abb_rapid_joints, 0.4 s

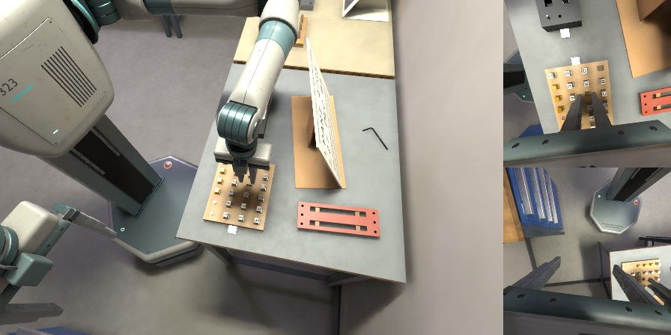R joints 102 57 -77 138 -68 100 -97, 393 -262 1074, 0 0 -100, 0 100 0, 128. L joints 87 29 -98 114 84 -82 10, 522 91 870, -1 0 -100, 97 26 -1, 22. Torso joints 686. Base. Camera 701 -162 1540, -24 38 -89, 89 44 -5
T_ROB_R: MoveAbsJ [101.9,57.5,-76.8,138.0,-68.3,100.5,-96.7], vmax, fine, tool0;
T_ROB_R: g_MoveTo 128.0;
T_ROB_L: MoveAbsJ [87.4,29.2,-98.3,113.9,84.3,-82.4,10.2], vmax, fine, tool0;
T_ROB_L: g_MoveTo 22.0;
Set_torso [686.0];
Set_base [0.0,0.0,0.0];

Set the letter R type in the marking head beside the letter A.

T_ROB_R: MoveAbsJ [102.0,57.5,-76.8,138.0,-68.2,100.4,-96.7], vmax, fine, tool0;
T_ROB_L: MoveAbsJ [85.9,24.7,-98.3,109.7,83.0,-81.7,10.8], vmax, fine, tool0;
